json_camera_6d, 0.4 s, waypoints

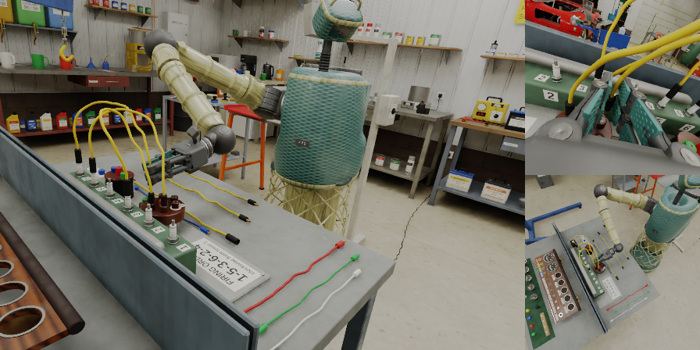R -277 -9 845, -68 41 -61, -73 -31 60, 13. Base. Camera 467, 11 -93 -34
{"arm": {"position": [-0.277, -0.009, 0.845], "rotation": [-0.055, -0.858, -0.511, -0.734, -0.312, 0.603], "gripper": 0.013}, "base": [0.000, 0.000, 0.000]}

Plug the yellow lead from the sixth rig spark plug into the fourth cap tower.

{"arm": {"position": [-0.279, 0.001, 0.849], "rotation": [-0.055, -0.858, -0.511, -0.734, -0.312, 0.603], "gripper": 0.000}, "base": [0.000, 0.000, 0.000]}
